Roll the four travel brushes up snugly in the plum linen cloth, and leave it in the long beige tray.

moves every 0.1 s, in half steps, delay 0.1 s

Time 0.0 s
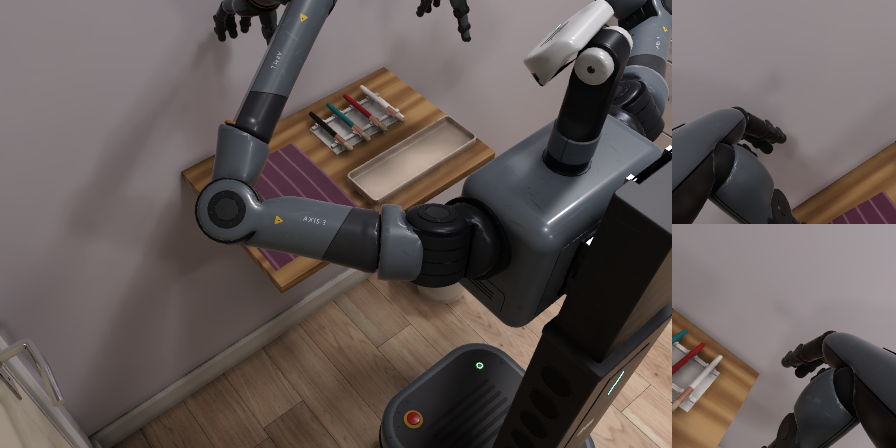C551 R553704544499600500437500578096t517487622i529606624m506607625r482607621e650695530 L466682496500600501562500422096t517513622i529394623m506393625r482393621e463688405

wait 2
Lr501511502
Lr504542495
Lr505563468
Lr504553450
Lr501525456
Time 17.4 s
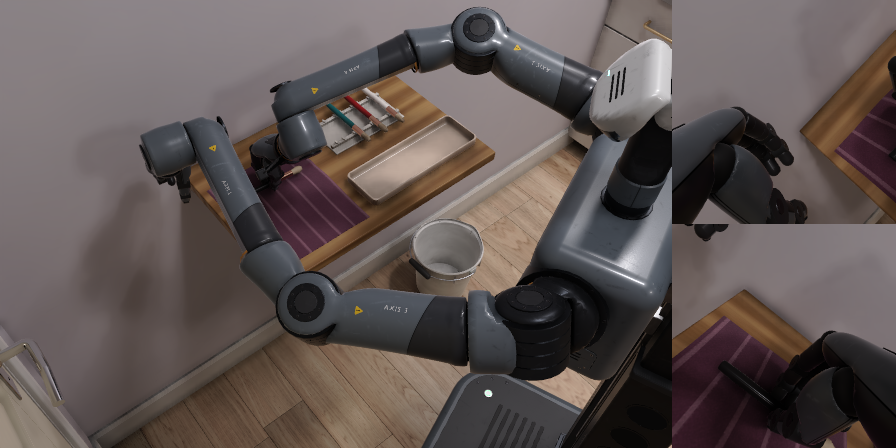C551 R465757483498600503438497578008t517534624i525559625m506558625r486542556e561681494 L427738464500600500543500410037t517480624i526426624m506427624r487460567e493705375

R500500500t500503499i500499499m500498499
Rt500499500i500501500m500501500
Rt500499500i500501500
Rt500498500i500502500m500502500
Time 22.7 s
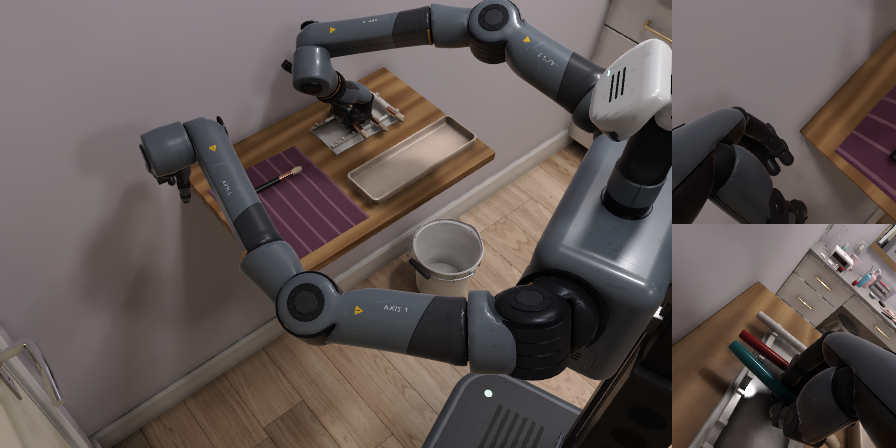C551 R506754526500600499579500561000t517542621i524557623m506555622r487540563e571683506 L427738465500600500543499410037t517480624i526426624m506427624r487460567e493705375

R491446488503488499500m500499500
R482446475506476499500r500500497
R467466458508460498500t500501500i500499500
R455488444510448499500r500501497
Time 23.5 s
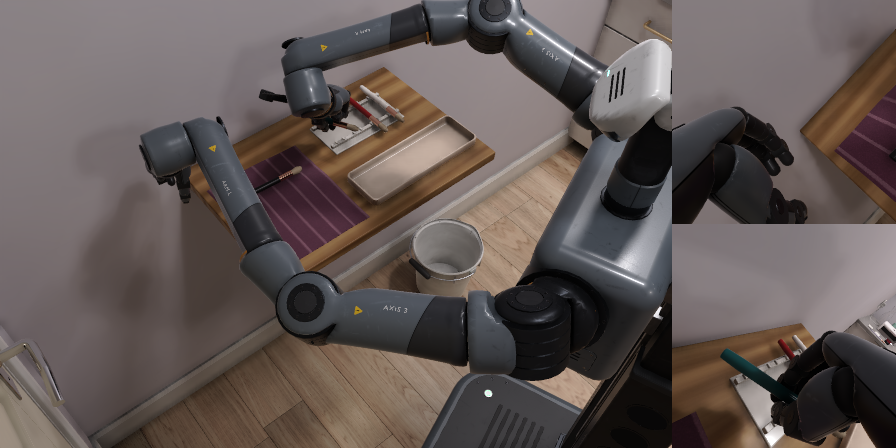C551 R490744507498599512529489595000t517543621i524557624m506553622r487541557e567674499 L427738464500600500543499410037t517480624i526426624m506427624r487460567e493705375

R452502437512440500500t500502499m500498500r500501499
R452504437513440501500t500503499i500497499r500501499
R451504439513440501500t500502500
R451504439513440498500t500501500i500499500
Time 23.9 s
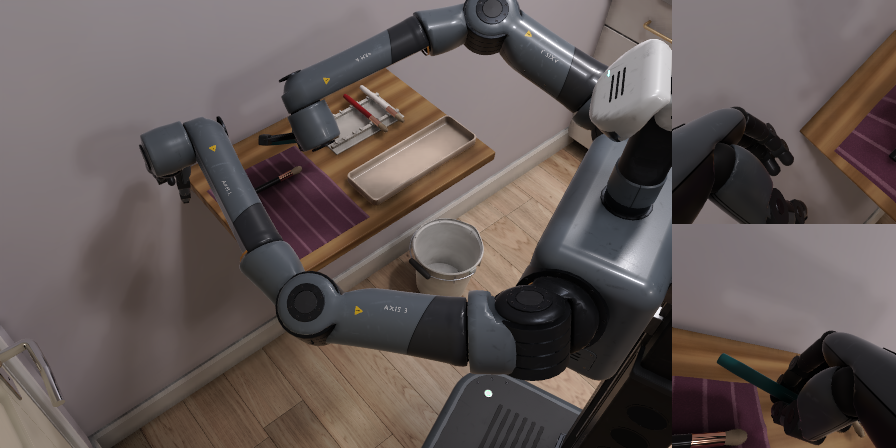C551 R481745496493598519490481598000t517543621i524556623m506553623r486542556e565672496 L427738464500600500543499410037t517480624i526426624m506427624r487460567e493705375

R451502439513440498500
R452508440512442500500t501500500m500500501r500500501
R463526454509454501500t500498501r500500502
R473544467504468500500i500501500m500501501r500499503
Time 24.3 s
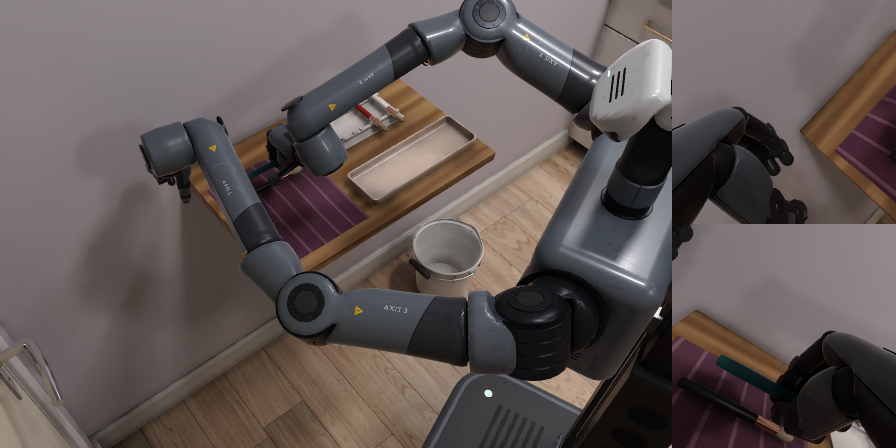C551 R470747483485596523450472582000t517543622i524556624m506553624r486543557e562670492 L427738464500600500543500410037t517480624i526426624m506427624r487460567e493705375

R486550484502482501500t500497501m500503500r500499503
R495542497i500501500r500499503
R500524500r500499503
R502508501t500498500r500499503
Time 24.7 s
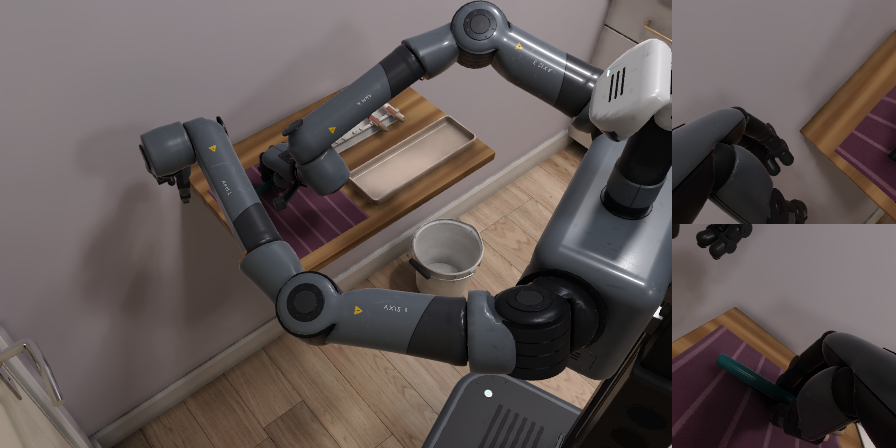C551 R467756480483596523441471575000t517540623i524557624m506555624r487541560e560675490 L427738465500600500543499410037t517480624i526426624m506427624r487460567e493705375

Rt499500500
Rt500502500i500499500m500497500
hold
Rt500498500i500503500m500502500r500500501
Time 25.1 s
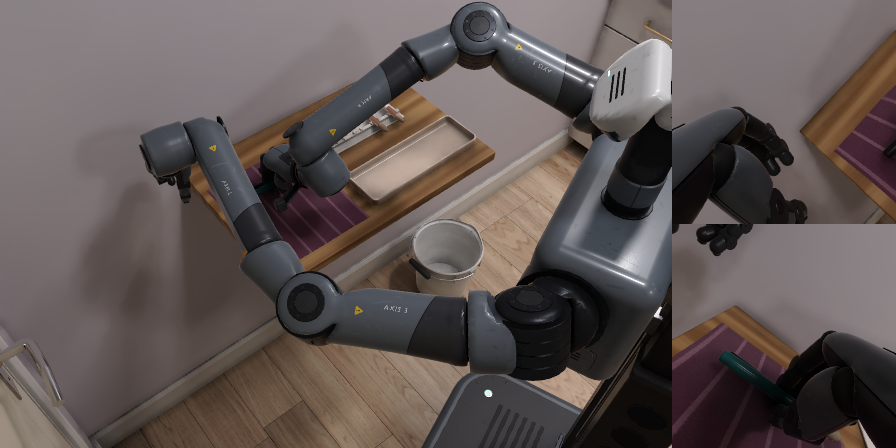C551 R468756480483596523441471575000t517540623i524557624m506554624r487541563e560675490 L427738464500600500543500410037t517480624i526426624m506427624r487460567e493705375

R500498500t500488501i501510501m500512501r500500503
Rt500482501i501515501m500518501r500500504
Rt500482501
Rt500484500m500508500
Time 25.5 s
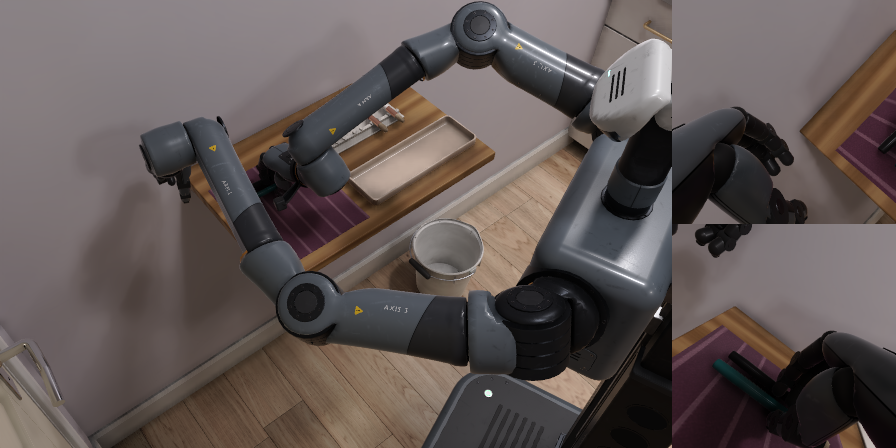C551 R468756480482596523441471575020t517531623i525568625m506567625r487540566e560675490 L427738464500600500543500410037t517480624i526426624m506427624r487460567e493705375

Rt499487500
Rt499488500
hold
Rt499490501
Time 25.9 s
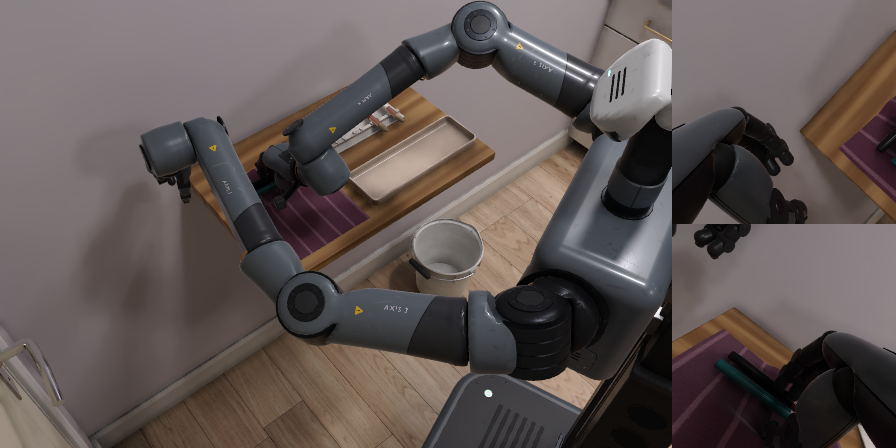C551 R467755480482596523441471575033t517523622i526572625m506572625r487541567e560675490 L427738464500600500543500410037t517480624i526426624m506427624r487460567e493705375

hold
R501504498
R501498498
R503478499
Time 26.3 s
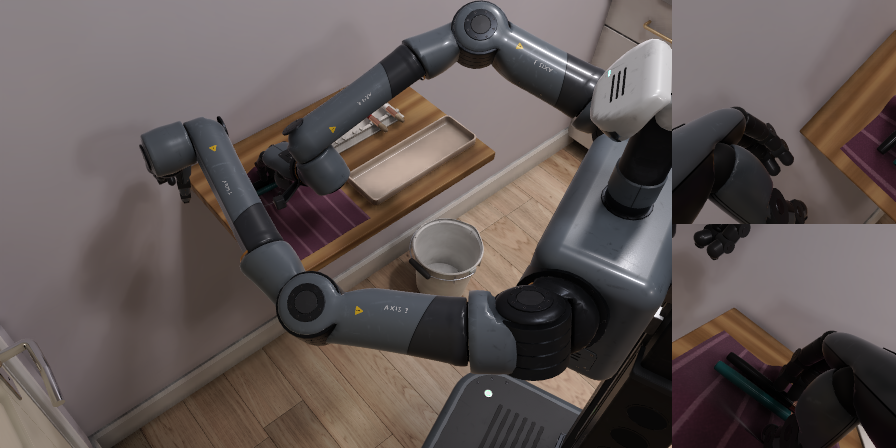C551 R467755480482596523441471575036t517519623i526572625m506572625r487541567e560675490 L427738464500600500543500410037t517480624i526426624m506427624r487460567e493705375

R507456504500504500500t500496501
R520446521497520501500t500504501
R538452542493536500500t501507500
R551470558490548501500
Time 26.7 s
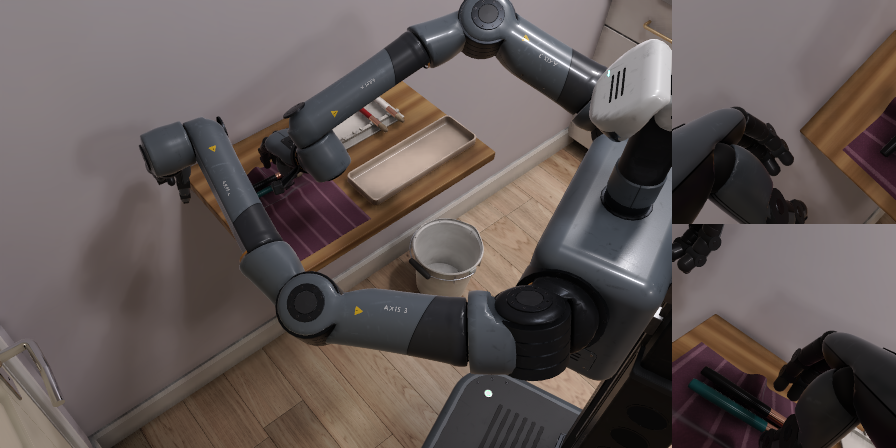C551 R471746483484596523449472581039t516516624i526572625m506572625r487541567e562671491 L427738464500600500543500410037t517480624i526426624m506427624r487460567e493705375

R560488567487556502500
R564496572488560500500t500502500
R563496574488562500500
R564496572487562499500
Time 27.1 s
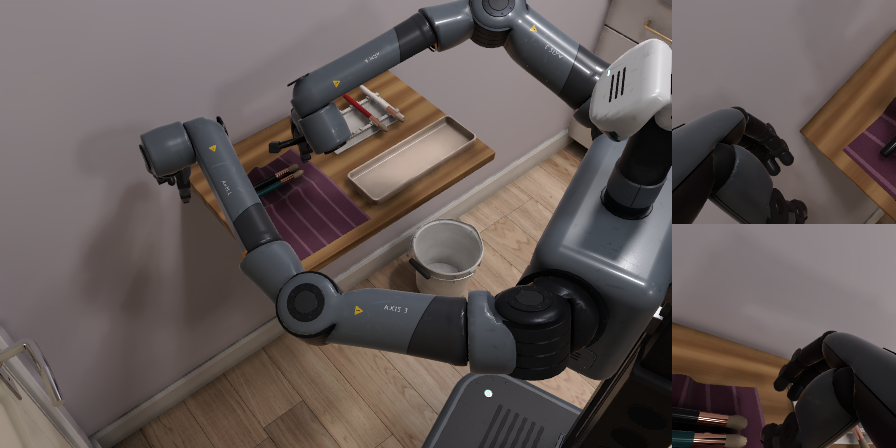C551 R485743499492598518492481598034t517521624i526572625m506572625r487541567e568669498 L427738464500600500543500410037t517480624i526426624m506427624r487460567e493705375

R565498573487562499500
R564498575488562500500
R564498575488562500500
R564496572487562502500
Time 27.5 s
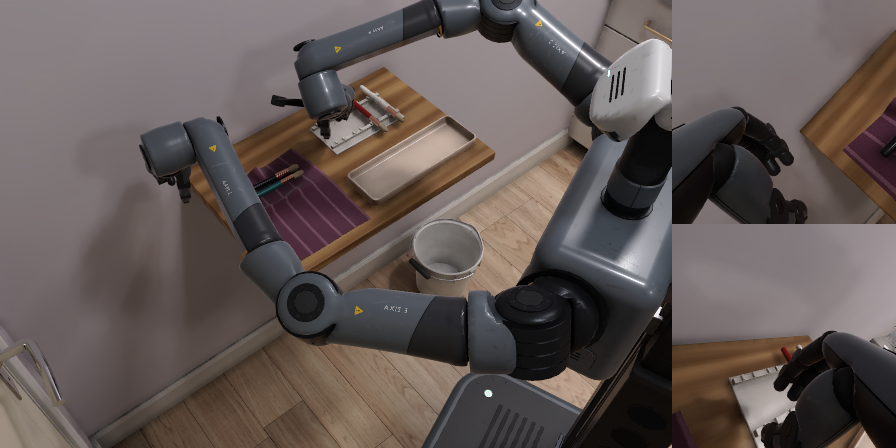C551 R497743513498599512531489595034t517521624i526572625m506572625r487541567e572671503 L427738464500600500543500410037t517480624i526426624m506427624r487460567e493705375

R564496572487560502500
R564500572487560499500
R560506567488556500500
R542524547493538500500
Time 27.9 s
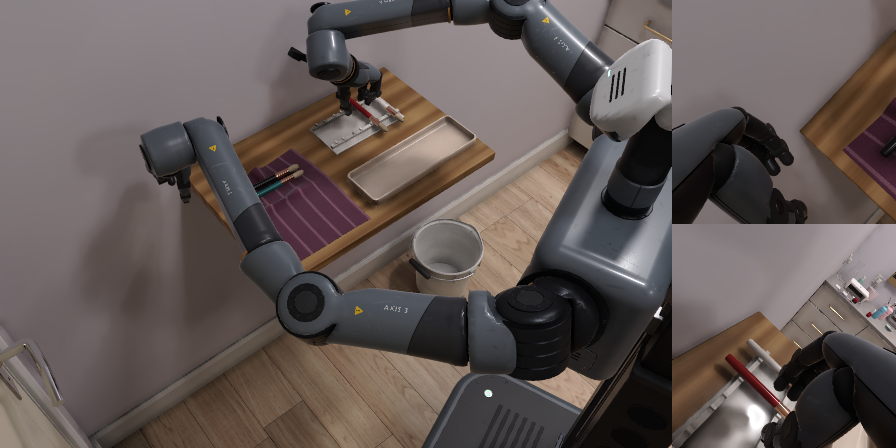C551 R511743528500600502569498572034t517521624i526572625m506572625r487541567e579674510 L427738464500600500543500410037t517480624i526426624m506427624r487460567e493705375

R522536525496520500500
R507528507498508499500
hold
L499498497
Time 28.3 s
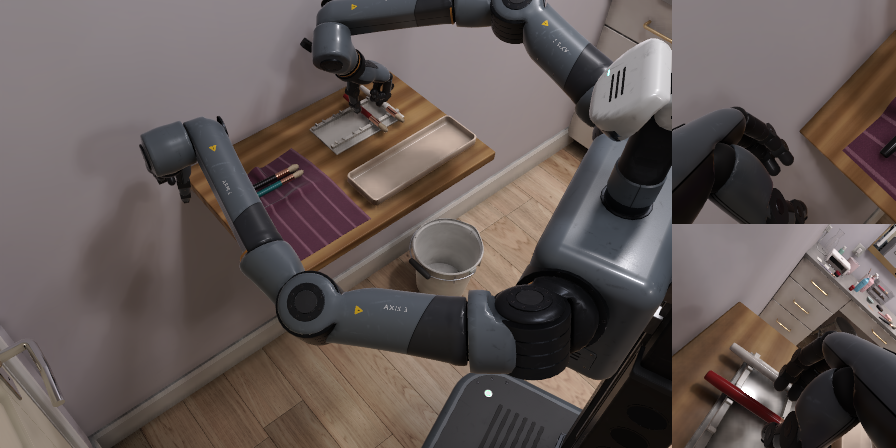C551 R515748533500600499579501561034t517521624i526572625m506572625r487541567e581678513 L427738465500600500543499410037t517480624i526426624m506427624r487460567e493705375

L501498498
R502502501t500503500i500496500m500497500
R500510500t500505500i499494500m500495500
R500520500t500505500i499494500m500495500
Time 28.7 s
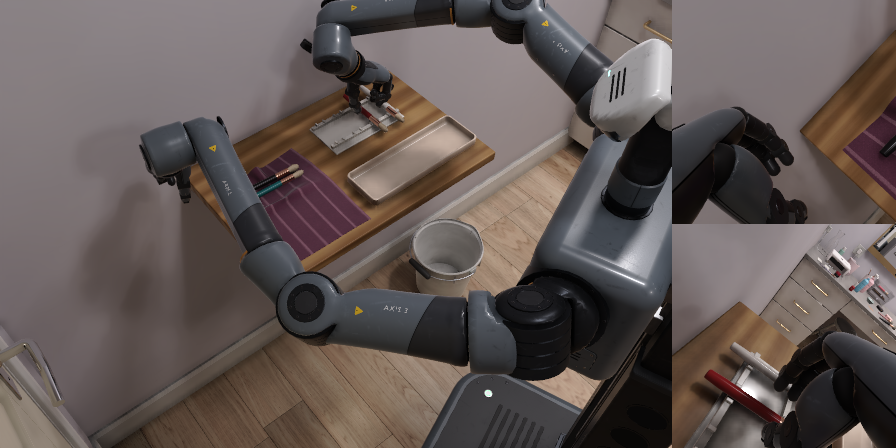C551 R515749533500600500579500562031t517523624i526570625m506571625r487541567e581678512 L427738464500600500543500410037t517480624i526426624m506427624r487460567e493705375

R500526500t500505500i499494500m500495500e497506498
R500526500t500504500i499494500m500495500e495506497 L502500501
R500516500t500504500i499494500m500495500
R502508501t500505500i499494500m500495500
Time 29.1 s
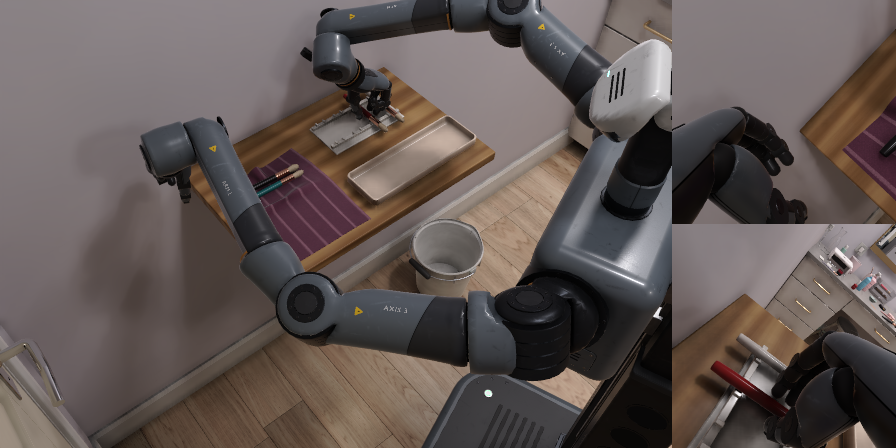C551 R515754533500600500579500562018t517529624i525562625m506564625r487541567e580680512 L427738464500600500543499410037t517480624i526426624m506427624r487460567e493705375

R502502501t500505500m500495500
Rt500505500m500495500
Rt500502499i500497499m500499499
Rt500505498i500495498m500499498r500500499
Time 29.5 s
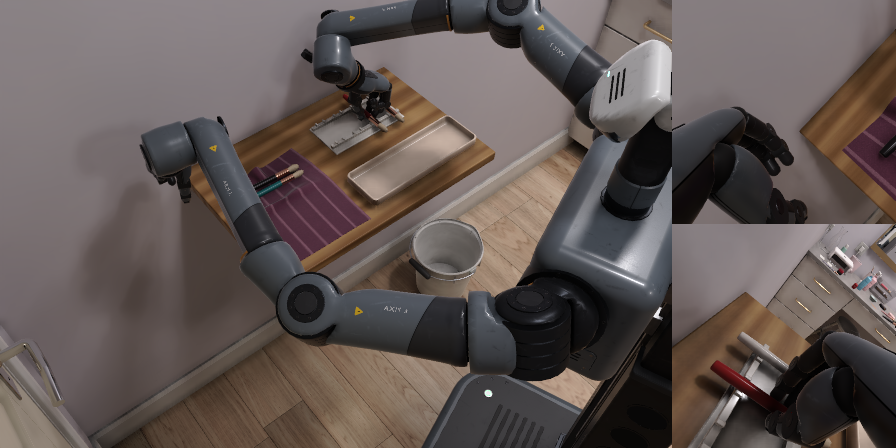C551 R515754533500600500579500562010t517532624i524558625m506559625r487541567e580680512 L427738464500600500543500410037t517480624i526426624m506427624r487460567e493705375

Rt501509497i499493498m500497498r500500497
R501496498t501511497
R499480497r500500497
R496460495500498500500i499493497m500496499r500500497
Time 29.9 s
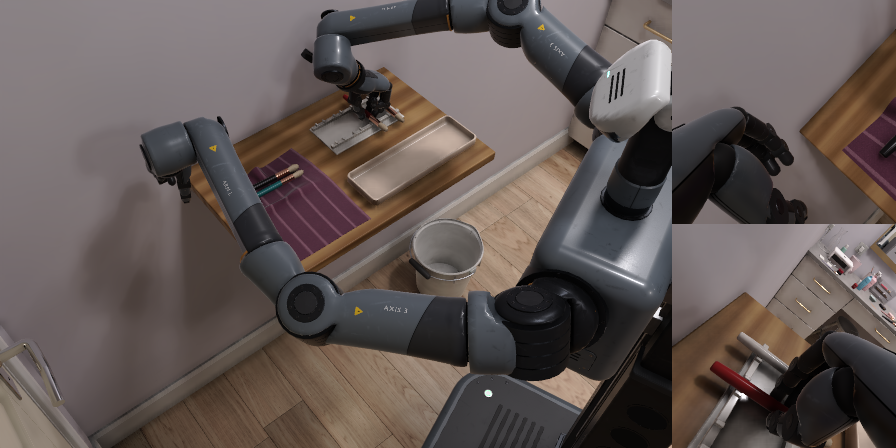C551 R515754533500600500579500562008t517533623i524557625m506559624r487541564e580680512 L427738465500600500543499410037t517480624i526426624m506427624r487460567e493705375

R487448483503486499500r500500497
R474450465506474499500r500500497
R458470446510458499500
R445492429513446498500r500500497 L498500499
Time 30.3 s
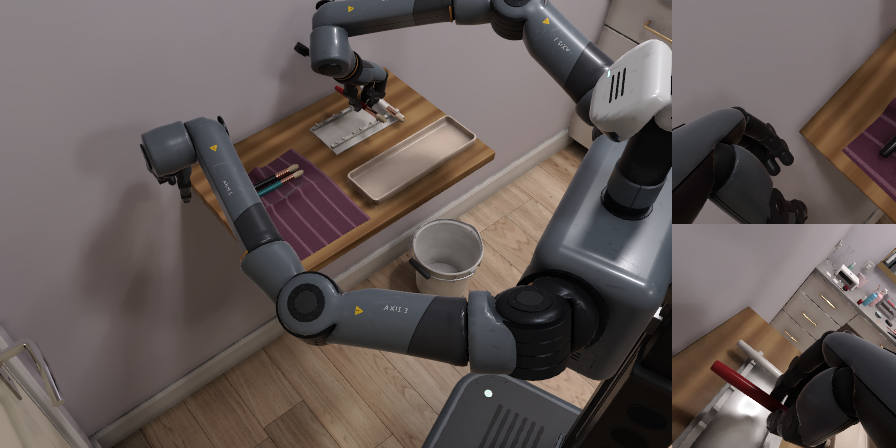C551 R510744526500600503566497575008t517533623i524557625m506558624r487541560e579674510 L427738465500600500543499410037t517480624i526426624m506427624r487460567e493705375

R441502424513442498500
R441504424513442498500
R441504424512440500500r500501498
R444504423512440500500
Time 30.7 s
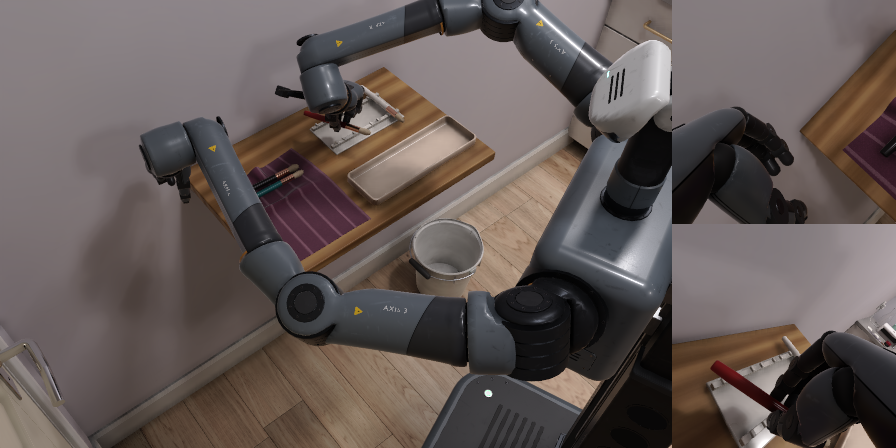C551 R498744512499599512533489594008t517533623i524557625m506558624r487541558e574672505 L427738464500600500543499410037t517480624i526426624m506427624r487460567e493705375

R443502425512442500500
R441502424512442500500r500501499
R441502424512440500500
R443504425512440500500
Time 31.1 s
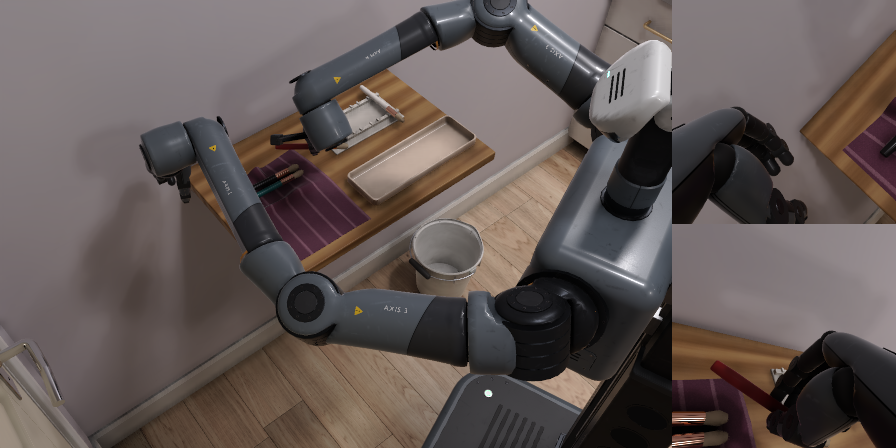C551 R484745493492598520484479596008t517533623i524557625m506558624r486542556e567669497 L427738464500600500543499410037t517480624i526426624m506427624r487460567e493705375

R445504426512442500500
R445508429512444500500
R455524444509454501500
R468542461504468500500
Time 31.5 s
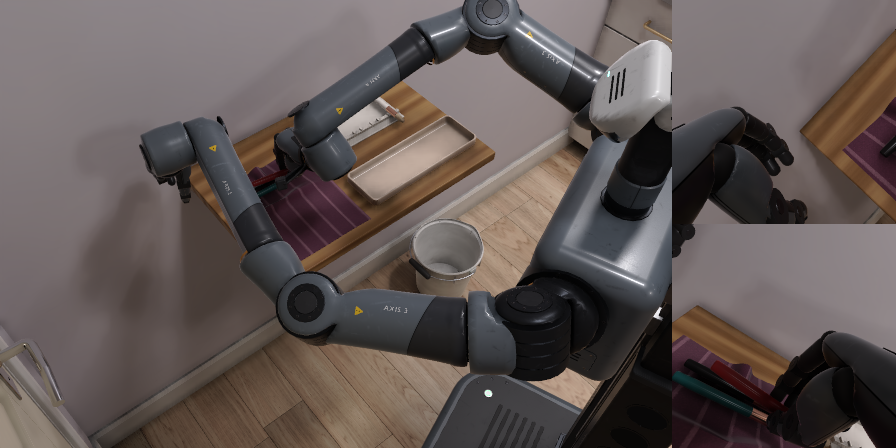C551 R474746480485596523450472582008t517533623i524557625m506558624r486542556e563669492 L427738464500600500543499410037t517480624i526426624m506427624r487460567e493705375

R484548481503482499500
R495542497
R502526501
R502508501
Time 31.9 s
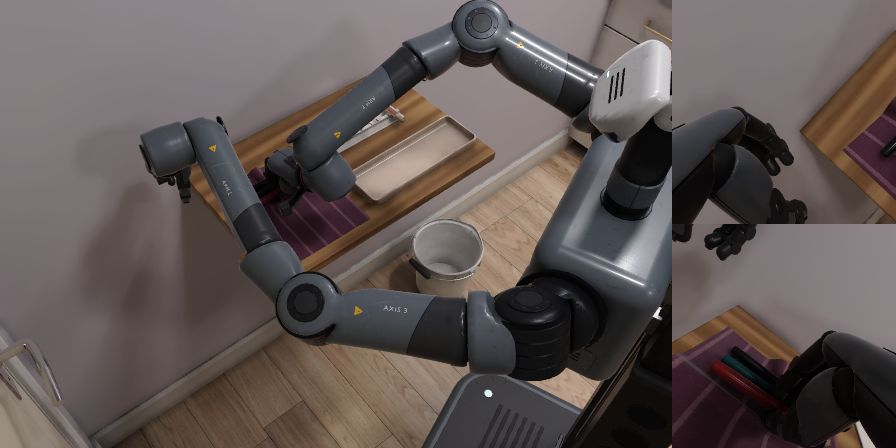C551 R470756476483596523441471575008t517533623i524557625m506558624r486542556e560673489 L427738465500600500543499410037t517480624i526426624m506427624r487460567e493705375

hold
hold
R500498500m500496498 L500488500
R501494498t501505498i500498499m500500499r500500502 L500478500
R502492497t500496500i501508500m500508500r500499505 L500470500
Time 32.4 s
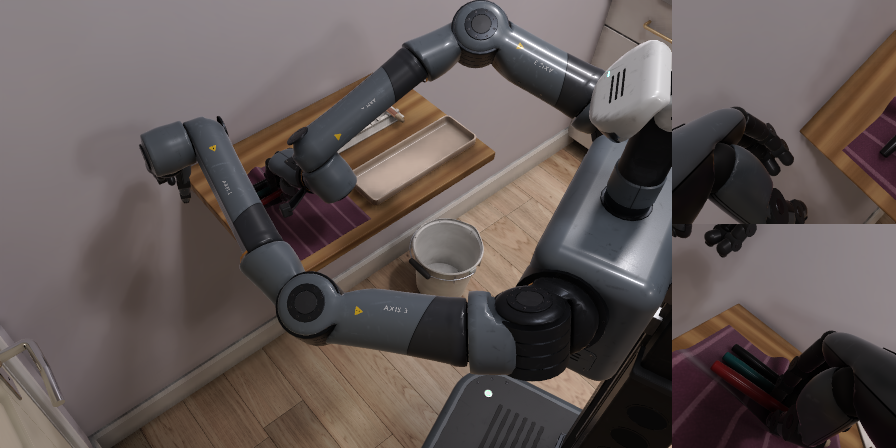C551 R471756476483596523441471575008t517533623i524557625m506558624r486542556e560674490 L427736464500600500543500410037t517480624i526426624m506427624r487460567e493704375

R502488497t500489500i501515500m500513500r500496508 L500470500
R501476498498500499500t500488501i501513500m500513501r500498507 L500470500
R498466503495500497500i501509500m500507500r500500506 L500476500
R493474507490502494500i500503500r500501503 L502486501
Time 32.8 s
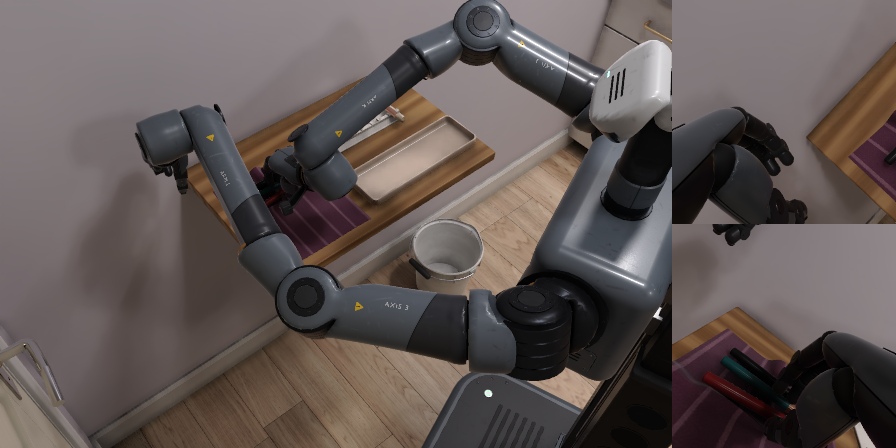C551 R471753475483596523441472576028t517525624i526569625m506570624r487539564e560672490 L427731464500600500543500410037t517480624i526426624m506427624r487460567e492702376

R489486510486502492500t500499500 L502494501
R487494510483502490500
R485498512482500487500
R485498512482500487500
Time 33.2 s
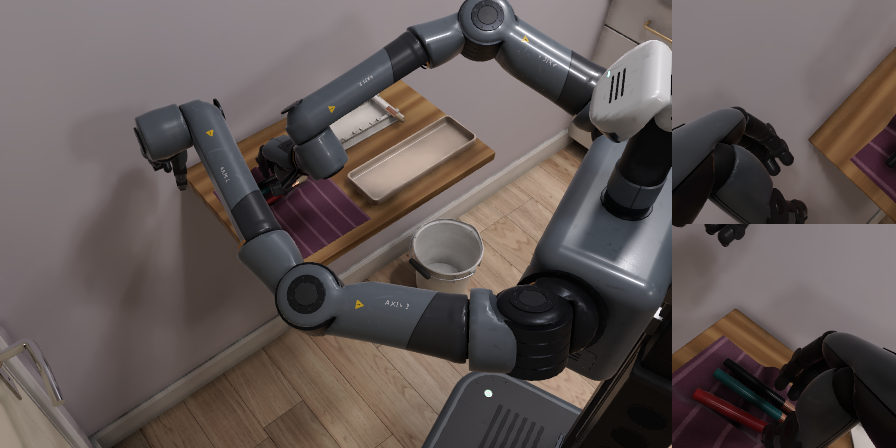C551 R469749477489598514441482579034t517521624i526572625m506572624r487540566e562672492 L427729465500600500543500410037t517480624i526426624m506427624r487460567e492701377

R488496512483502490500
R488496512483502490500
R487498510483500490500
R487498510483500490500
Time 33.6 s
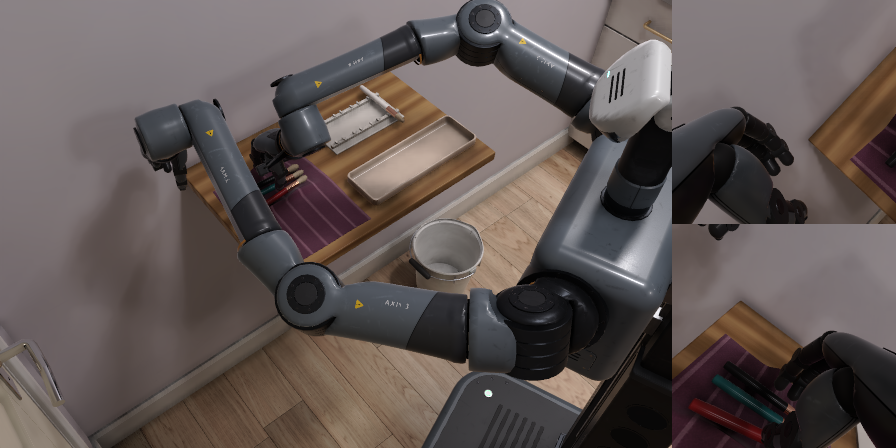C551 R466749479499600502441498580034t517521624i526572625m506572624r487540566e562676493 L427729465500600500543500410037t517480624i526426624m506427624r487460567e492701377

R488498512484502488500
R489504510486502489500
R491510506488500493500
R495510504
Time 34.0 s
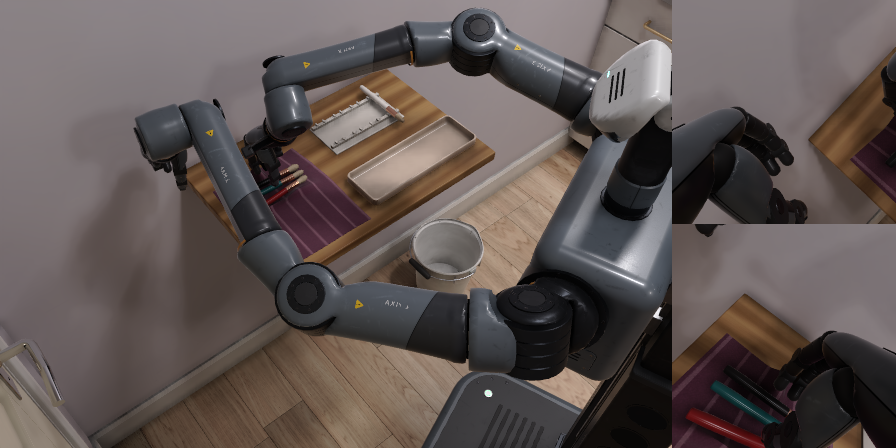C551 R464749481508599490442513580034t517521624i526572625m506572624r487540566e560681492 L427729465500600500543499410037t517480624i526426624m506427624r487460567e492701377

hold
hold
hold
R503502499
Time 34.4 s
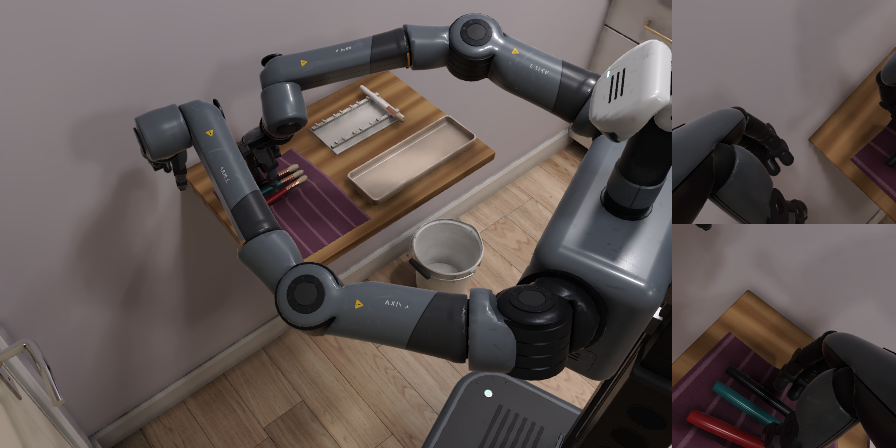C551 R463750482509599487442516580034t517521624i526572625m506572624r487540566e559682492 L427729465500600500543499410037t517480624i526426624m506427624r487460567e492701377

R504510498
R502516497
R501514498
R500510500
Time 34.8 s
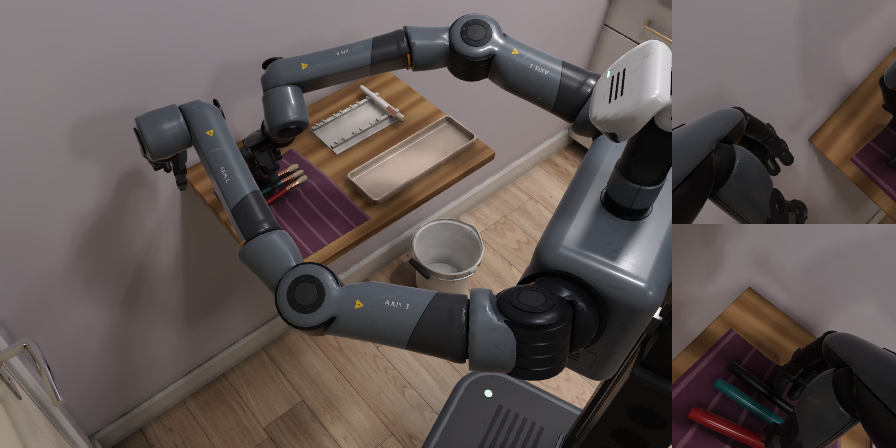C551 R464752481509599487442516580034t517521624i526572625m506572624r487540566e559683492 L427729465500600500543499410037t517480624i526426624m506427624r487460567e492701377

R500508500
R501504498
R503500495
R505500491
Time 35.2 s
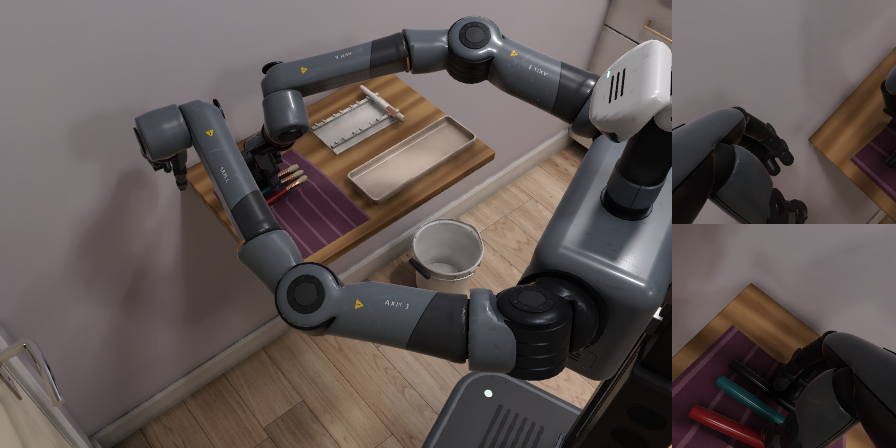C551 R464754481509599487442516580034t517521624i526572625m506572624r487540566e559684492 L427729465500600500543499410037t517480624i526426624m506427624r487460567e492701377

R508500491
R509498489
R510498487
R510502487
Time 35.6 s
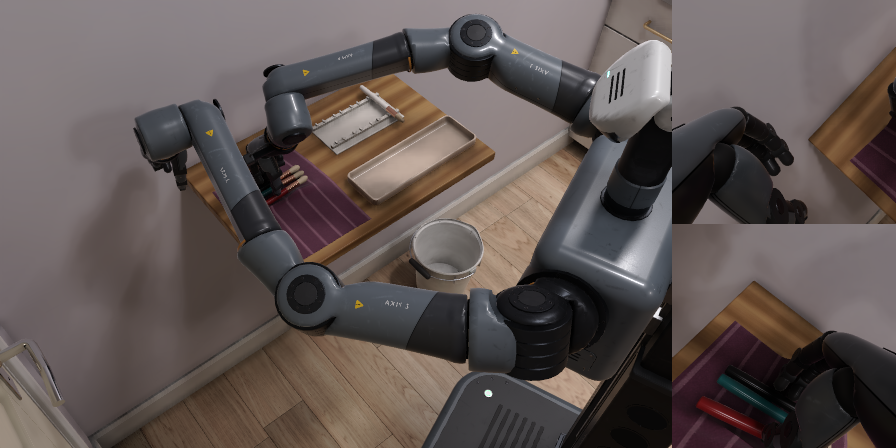C551 R465754479509599487442516580034t517521624i526572625m506572624r487540566e560683493 L427729465500600500543499410037t517480624i526426624m506427624r487460567e492701377

R510504487
R509502489
R508502491
R507504493
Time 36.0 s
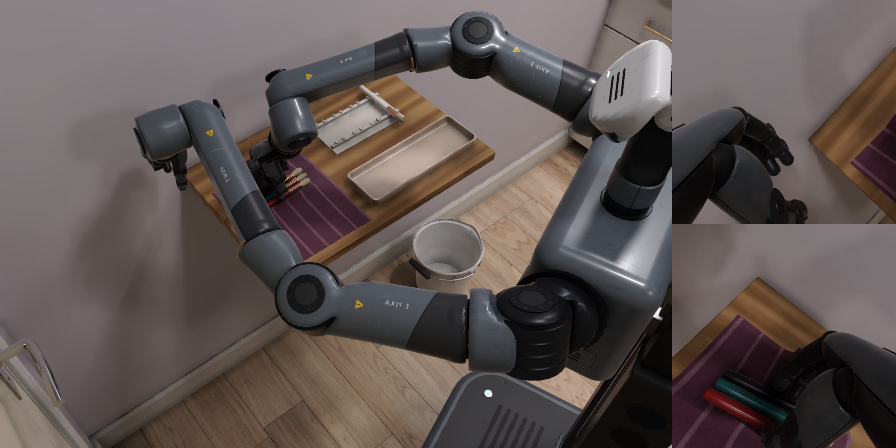C551 R467754477509599487442516580034t517521624i526572625m506572624r487540566e560682494 L427729465500600500543499410037t517480624i526426624m506427624r487460567e492701377

R506506494m500500501
hold
R501502498
hold
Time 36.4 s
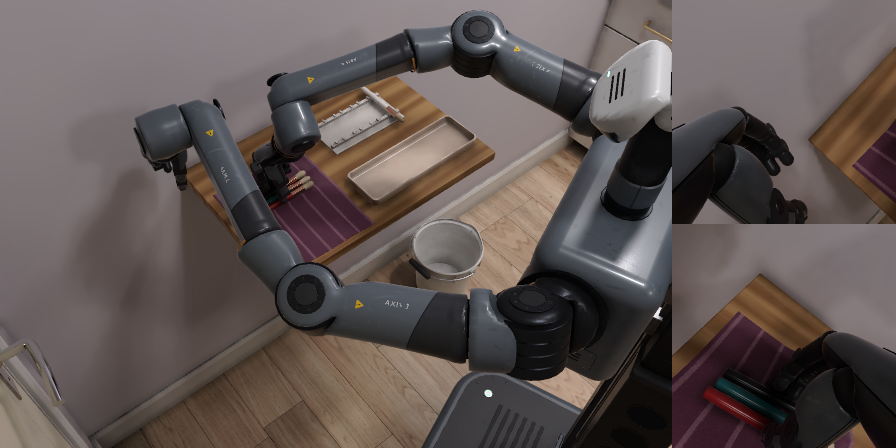C551 R468755475509599487442516580035t517521624i526572625m506572625r487540566e561682494 L427729465500600500543499410037t517480624i526426624m506427624r487460567e492701377

hold
hold
R499494502
R499486502500502500500
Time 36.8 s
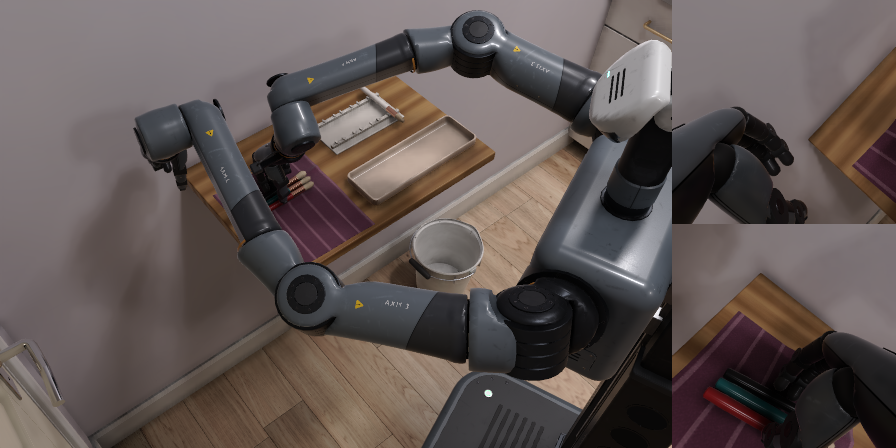C551 R468755475509599487442516580035t517521624i526572625m506572625r487540566e561682494 L427729465500600500543499410037t517480624i526426624m506427624r487460567e492701377

R501468503
R506452509500504500500
R524450526503518499500
R544460546504534498500
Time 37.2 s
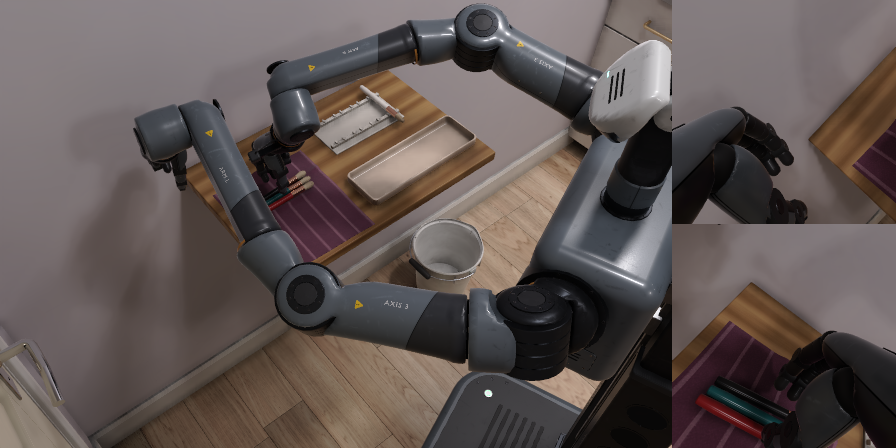C551 R469747477508599487445515582035t517521624i526572625m506572625r487540566e562679494 L427729464500600500543499410037t517480624i526426624m506427624r487460567e492701377

R559476564506544499500
R565492573506548499500
R568498577507552497500
R569498575507552497500
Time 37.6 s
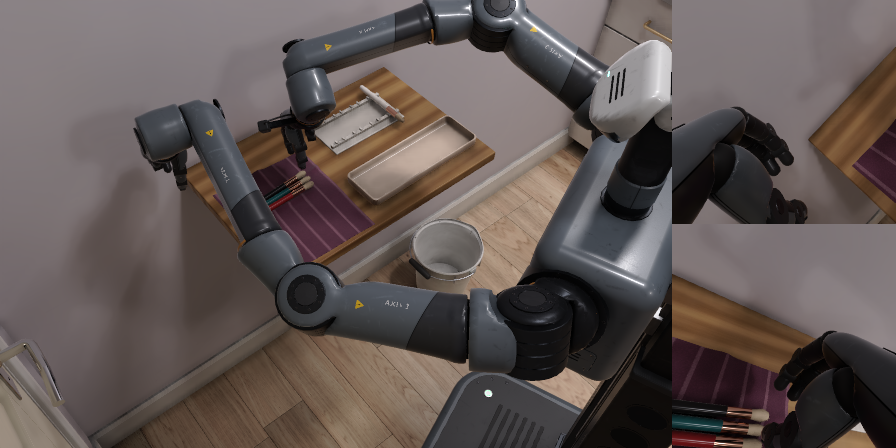C551 R481743491504599488474512596035t517521624i526572625m506572625r487540566e568674501 L427729465500600500543499410037t517480624i526426624m506427624r487460567e492701377

R569496575507552497500
R569498575505554496500
R569498575505554496500
R568500577507552497500
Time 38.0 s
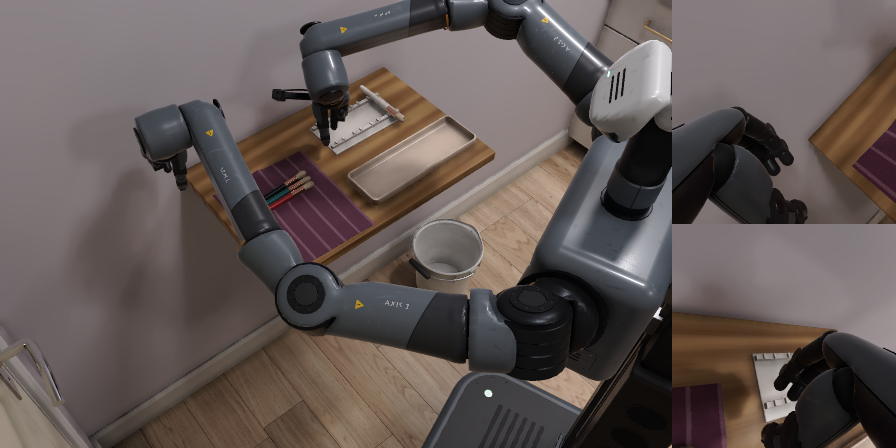C551 R496743507501600491513509599035t517521624i526572625m506572625r487540566e576672507 L427729465500600500543500410037t517480624i526426624m506427624r487460567e492701377

R567498574507552497500
R567498574507552497500
R569498575507552497500
R567498574507552497500
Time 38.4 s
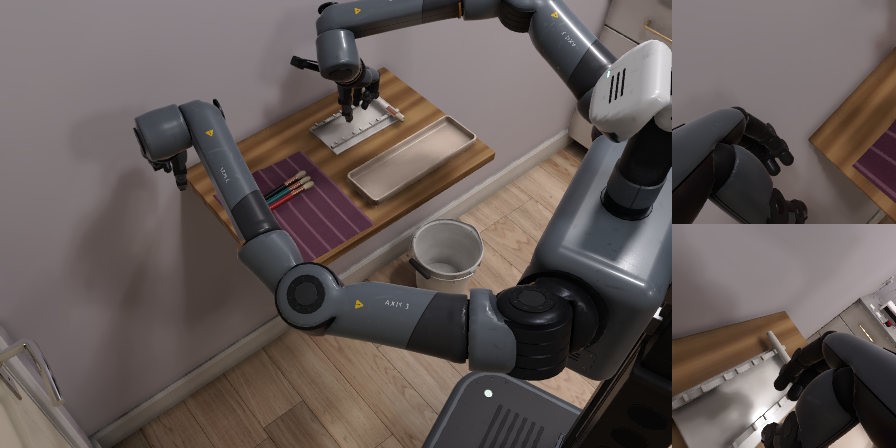C551 R512742526499600496554504584035t517521624i526572625m506572625r487540566e585672513 L427729464500600500543500410037t517480624i526426624m506427624r487460567e492701377

R564502572505550496500
R558510566504546498500
R540526546504532498500
R521536523503516499500
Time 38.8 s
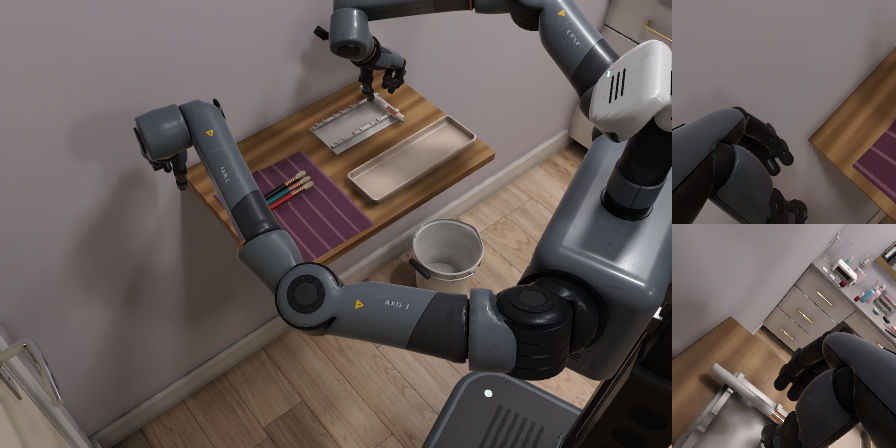C551 R523743539500600499577501564035t517521624i526572625m506572625r487540566e589674516 L427729465500600500543500410037t517480624i526426624m506427624r487460567e492701377

R507526507e497504501
hold
hold
R501500498
